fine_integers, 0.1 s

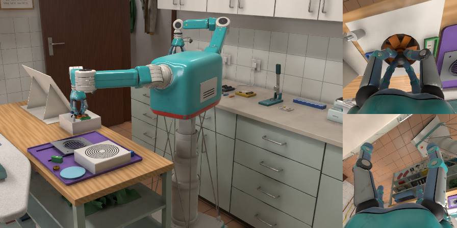R 325 -420 287, 0 0 -100, 0 100 0, 126, tips 0 -73 123, 72 0 123, 0 72 123, -72 0 123. L 453 375 87, -1 0 -100, -97 -26 0, 21, tips 0 20 122, 17 0 122, 0 -14 122, -16 0 122. Base. Camera -953 1677 710, 51 -80 -32, -84 -54 1
32542,-42029,28734,18,-31385,-49,12610,0,-7257,12321,7242,0,12326,0,7239,12327,-7242,0,12326,45290,37483,8709,24943,-19087,-93,2059,0,1972,12176,1666,0,12210,0,-1426,12190,-1630,0,12232,0,0,0

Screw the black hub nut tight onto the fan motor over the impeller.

32601,-41988,28806,24,-31391,-33,12610,0,-7253,12323,7235,0,12329,0,7235,12329,-7235,0,12329,45315,37349,8530,20016,-24215,-101,525,0,1772,12076,767,-300,11810,0,-526,11790,-730,-300,11832,0,1,5
